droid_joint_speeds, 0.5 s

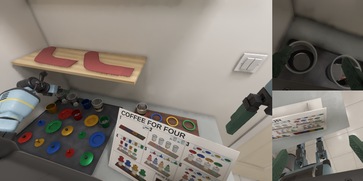R joints 129 50 -78 128 -58 104 -88, 300 -198 414, 0 0 -100, -14 -99 0, 110. L joints 45 49 3 56 -125 59 -24, 566 677 125, 66 7 -75, 10 -99 0, 92. Torso joints 489. Base. Head 15 40. Camera 133 22 622, 74 20 -64, 26 -97 0

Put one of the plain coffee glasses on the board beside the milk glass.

[-0.01, 0.00, 0.00, 0.00, 0.00, 0.00, 0.00, 0.00, 0.16, -0.04, 0.00, -0.22, -0.22, -0.07, 0.15, 0.16, 0.001, 0.000, 0.000, 0.000, 0.00, 0.00]
